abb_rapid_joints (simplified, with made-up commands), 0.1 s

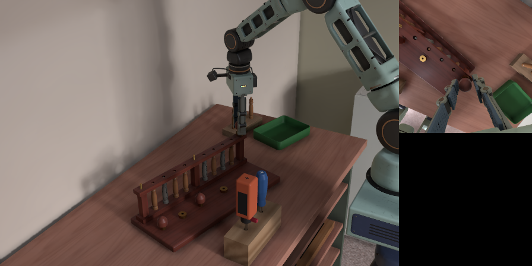R joints 12 35 -6 93 5 52 -62, 541 -153 159, 0 0 -100, 67 -74 0, 37. Torso joints 428. Base. Camera -139 1143 938, 47 -74 -48, -85 -52 -4
MoveAbsJ [12.1,35.4,-6.4,92.6,4.7,52.2,-62.4], v10, fine, tool0;
g_MoveTo 36.5;
Set_torso [428.3];
Set_base [0.0,0.0,0.0];

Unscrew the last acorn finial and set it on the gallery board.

MoveAbsJ [7.6,35.9,-12.7,92.5,9.3,52.5,-38.0], v300, fine, tool0;
Set_base [-0.1,-0.1,0.0];
